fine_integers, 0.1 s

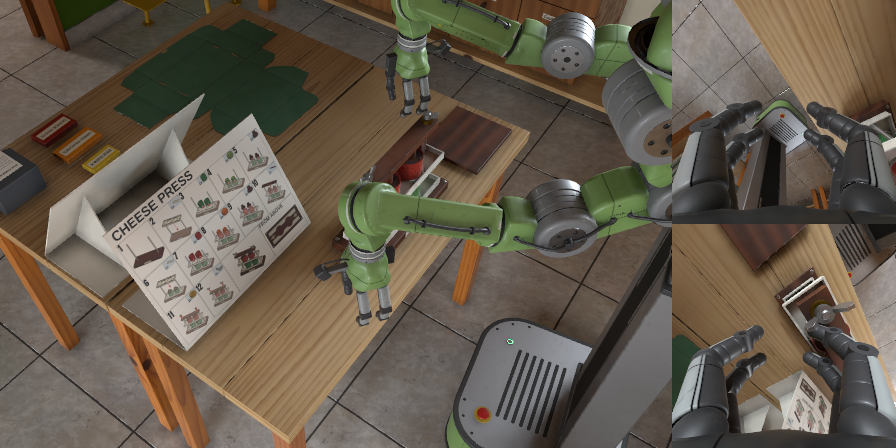R 541 -111 245, 0 0 -100, -73 69 0, 48, tips 19 -30 146, 18 34 147, -18 31 147, -18 -30 146. L 412 386 199, 0 0 -100, 70 -71 0, 49, tips 18 32 146, 18 -32 146, -18 -33 146, -18 33 146. Base. Camera 160 1009 1203, 29 -58 -76, -90 -45 0
54108,-11091,24500,12444,-28806,19,4790,1856,-2980,14649,1842,3410,14688,-1842,3083,14675,-1842,-3009,14649,41154,38629,19865,29043,11971,-20,4874,1813,3249,14640,1842,-3225,14621,-1842,-3302,14628,-1842,3297,14647,0,0,0

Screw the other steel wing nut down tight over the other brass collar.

51812,-15012,24467,12957,-28650,1,4268,1856,-2926,14594,1842,2951,14620,-1842,2978,14686,-1842,-3024,14647,41066,38563,19935,29047,11975,-19,4878,1813,3268,14642,1842,-3251,14623,-1842,-3332,14632,-1842,3328,14650,3,-4,-1
